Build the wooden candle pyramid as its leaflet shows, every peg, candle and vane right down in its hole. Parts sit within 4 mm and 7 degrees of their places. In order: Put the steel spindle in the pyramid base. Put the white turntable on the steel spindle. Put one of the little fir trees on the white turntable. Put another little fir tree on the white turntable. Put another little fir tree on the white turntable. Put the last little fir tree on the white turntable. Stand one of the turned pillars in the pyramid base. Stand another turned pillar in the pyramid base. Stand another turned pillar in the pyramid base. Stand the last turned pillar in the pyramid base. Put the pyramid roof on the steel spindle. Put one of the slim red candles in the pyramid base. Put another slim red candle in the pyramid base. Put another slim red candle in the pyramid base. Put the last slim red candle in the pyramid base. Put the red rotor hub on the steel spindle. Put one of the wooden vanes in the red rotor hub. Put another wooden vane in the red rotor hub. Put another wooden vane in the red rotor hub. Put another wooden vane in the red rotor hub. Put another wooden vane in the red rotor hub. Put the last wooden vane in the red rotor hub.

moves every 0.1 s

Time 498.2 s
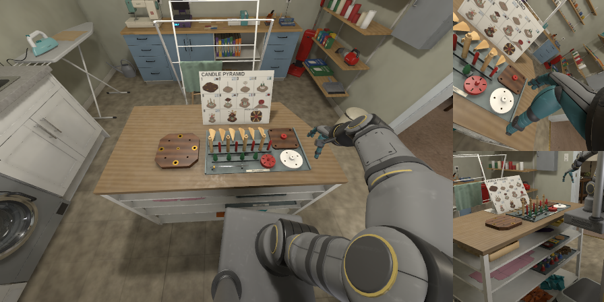C554 R583609332500600500511500599081t513490603i520589604m505590605e545544240

R501500501
hold
Ri501500500
Rm501500500
Ri502500500m502500500
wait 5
R500497500
R500492500e500492500
R500486501e500485500
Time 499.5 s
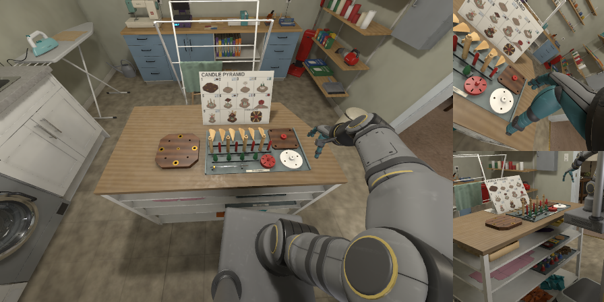C554 R583608332500600500511500599081t513490603i520589604m505590605e544545240

R501486501e500483501
R501492501e500490501
hold
hold
hold
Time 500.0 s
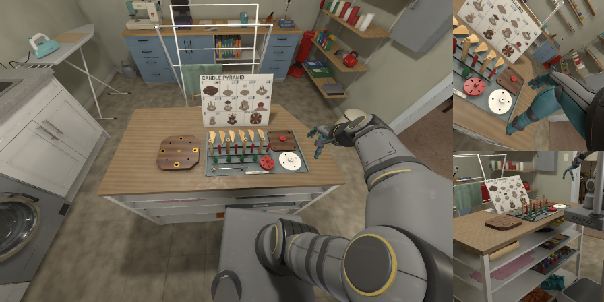C554 R583609332500600500511500599081t513490603i520589604m505590605e544544240

hold
R501500501500500499500
R504501502499499497500
R507502503498499493500e503500502
R511503504498498490500e505500503
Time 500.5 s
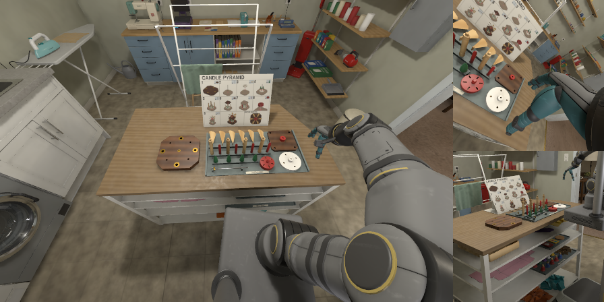C554 R584610333506600499510501599081t513490603i520589604m505590605e545544241

R514502506498498487500e505499503
R516502509498497484500e505499505
R517500513499495481500e506499507
R518498517500493479500e506499508
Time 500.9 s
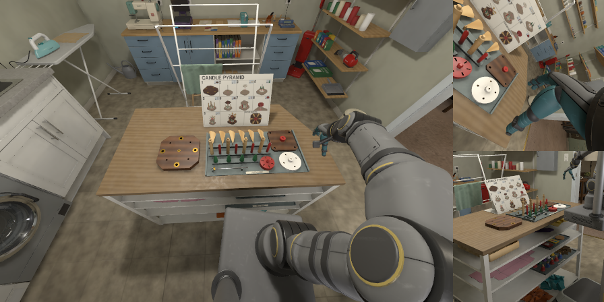C554 R591610336527596498505501600081t513490603i520589604m505590605e547544242

R516494521501490477500e506499509
R513490527503487475500e505499510
R507487533504484473500e505499511
R499484538506480473500e504499512
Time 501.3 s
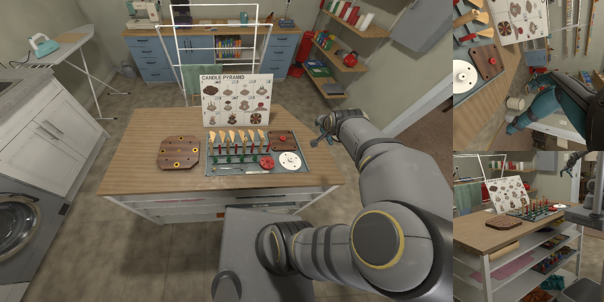C554 R596606347557582509487498599081t513490603i520589604m505590605e549543247

R489483542506476473500e503499513
R477483545507472474500e502499514
R465485545506468475500e500499515
R453490543504464477500e499499515
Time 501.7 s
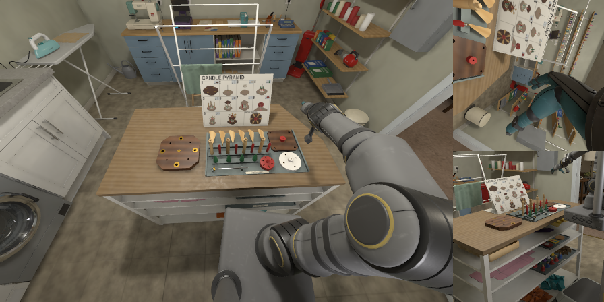C554 R587599365571558539451501587081t513490603i520589604m505590605e550543252

R442495537501462478500
R434502530498459479500
R430509521495458480500
R429514513491455479500
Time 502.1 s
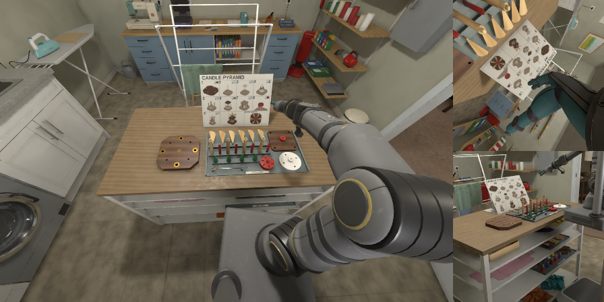C554 R564599375558543569420519556081t513490603i520589604m505590605e548543258

R432512508489451474500
R437510502487446469500e484503521
R439516493483445469500e475505524
R435526482477447473500e465507527
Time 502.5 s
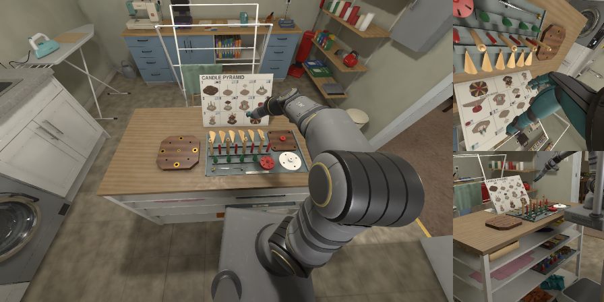C554 R535605376513545588420558483081t513490603i520589604m505590605e542544265

R435534472473453477500e459511528
R441536465471460481500e459514525
R452533460471466482500e460517521
R463528459472470482500e463518517
